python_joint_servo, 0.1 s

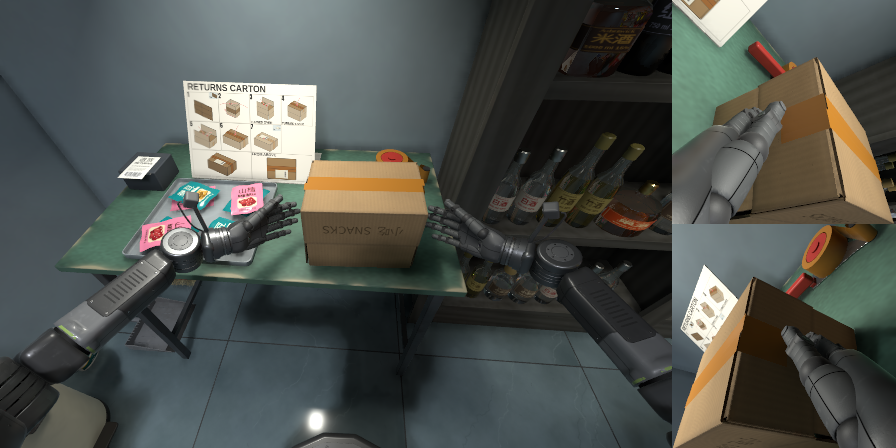R joints 28 46 -30 82 128 -44 24, 529 -191 907, -6 100 2, 94 6 -34, 30, tips 56 104 75, 27 144 97, 4 154 102, -17 145 98, -40 123 85. L joints 33 43 -41 87 124 -34 30, 530 113 908, -8 -100 2, -94 8 34, 29, tips 56 -104 74, 27 -143 97, 4 -153 102, -18 -145 98, -40 -123 85. Torso joints 279. Base. Head 2 43. Camera 99 3 1370, 69 3 -72, 4 -100 0
right.servo_j([0.488, 0.798, -0.520, 1.433, 2.227, -0.776, 0.428])
right.gripper.move(0.030)
right.move_thumb(0.056, 0.104, 0.075)
right.move_index(0.027, 0.144, 0.097)
right.move_middle(0.004, 0.154, 0.102)
right.move_ring(-0.017, 0.145, 0.098)
right.move_little(-0.040, 0.123, 0.085)
left.servo_j([0.582, 0.747, -0.718, 1.516, 2.173, -0.587, 0.516])
left.gripper.move(0.029)
left.move_thumb(0.056, -0.104, 0.074)
left.move_index(0.027, -0.143, 0.097)
left.move_middle(0.004, -0.153, 0.102)
left.move_ring(-0.018, -0.145, 0.098)
left.move_little(-0.040, -0.123, 0.085)
torso.move(0.279)
base.move(0.000, 0.000, 0.000)
head.move(0.038, 0.756)

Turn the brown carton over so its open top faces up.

right.servo_j([0.501, 0.778, -0.541, 1.439, 2.206, -0.759, 0.442])
right.move_middle(0.005, 0.153, 0.102)
right.move_ring(-0.017, 0.145, 0.097)
left.servo_j([0.590, 0.728, -0.752, 1.534, 2.148, -0.537, 0.539])
left.move_little(-0.040, -0.122, 0.086)
head.move(0.041, 0.757)
